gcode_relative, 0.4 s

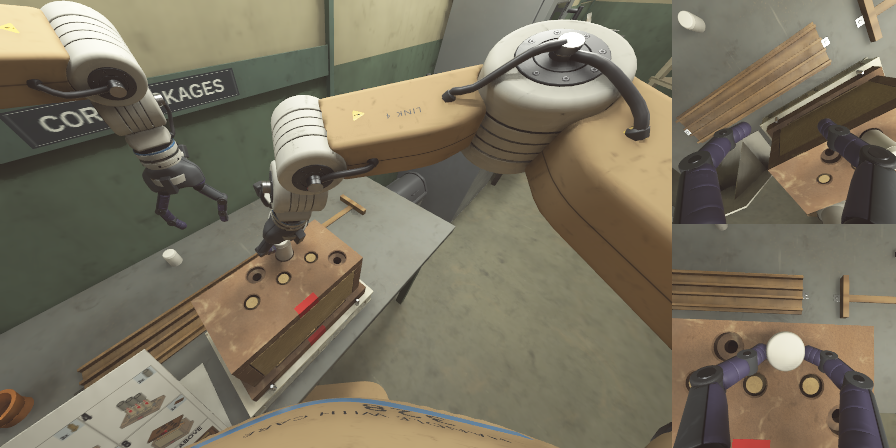R 412 90 293, 33 27 -90, 64 -77 0, 32, tips 0 -23 145, 0 25 146. L 460 260 331, 0 -1 -100, 18 -98 1, 70, tips 0 44 146, 0 -43 146. Base. Camera 98 -5 688, 67 -6 -74, -8 -100 0

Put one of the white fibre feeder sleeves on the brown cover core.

T1 G91 G1 X0.2 Y0.2 Z-12.2 A0.0 B0.0 C0.0 S17.2
